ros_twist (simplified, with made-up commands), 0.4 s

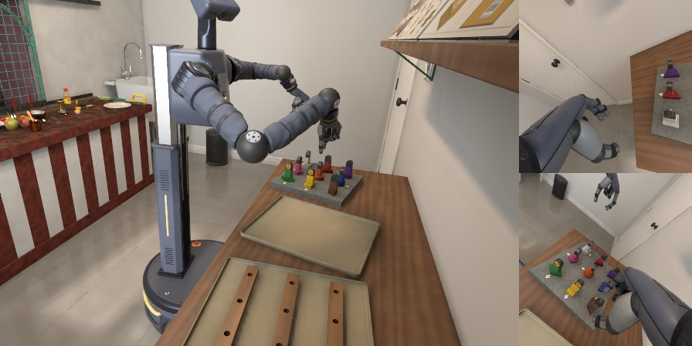R 522 -88 222, 1 0 -100, 19 98 0, 27, tips 16 18 124, 15 76 126, 6 44 74, -10 40 66, -21 39 59. L 418 330 242, 0 0 -100, -92 -38 0, 51, tips 15 -13 124, 24 -79 125, 6 -80 125, -10 -40 66, -21 -39 60. Base. Camera 464 -1286 597, -13 91 -39, 98 17 5

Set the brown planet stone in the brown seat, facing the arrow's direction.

right_twist: {linear: {x: -0.007, y: -0.002, z: 0.000}, angular: {x: 0.01, y: 0.03, z: -0.16}}
right_gripper: {position: 0.027}
right_thumb: {thumb_x: 0.000, thumb_y: 0.000, thumb_z: 0.000}
right_index: {index_x: 0.000, index_y: 0.000, index_z: 0.000}
right_middle: {middle_x: 0.000, middle_y: 0.000, middle_z: 0.000}
right_ring: {ring_x: 0.000, ring_y: 0.000, ring_z: 0.000}
right_little: {little_x: 0.000, little_y: 0.000, little_z: 0.000}
left_twist: {linear: {x: 0.000, y: 0.000, z: 0.000}, angular: {x: 0.00, y: 0.00, z: 0.00}}
left_gripper: {position: 0.052}
left_thumb: {thumb_x: 0.000, thumb_y: 0.000, thumb_z: 0.000}
left_index: {index_x: 0.000, index_y: 0.000, index_z: 0.000}
left_middle: {middle_x: 0.000, middle_y: 0.000, middle_z: 0.000}
left_ring: {ring_x: 0.000, ring_y: 0.000, ring_z: 0.000}
left_little: {little_x: 0.000, little_y: 0.000, little_z: 0.000}
cmd_vel: {linear: {x: 0.000, y: 0.000}, angular: {z: 0.000}}
